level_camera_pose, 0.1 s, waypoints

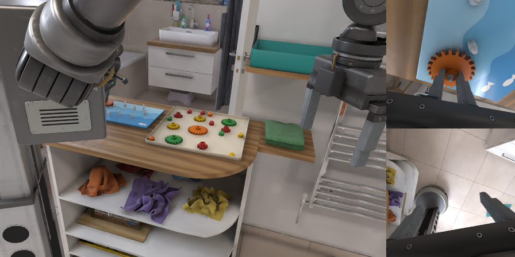R 232 205 401, 0 100 0, 28 0 -96, 110. L -434 575 1427, -24 97 4, -15 0 -99, 23. Base. Camera 619, 3 45 89, 100 -6 0
R558551350500600500528500404110 L392644607476597504485500401023 B500500500

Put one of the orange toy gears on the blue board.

L392644607476597504484500401012
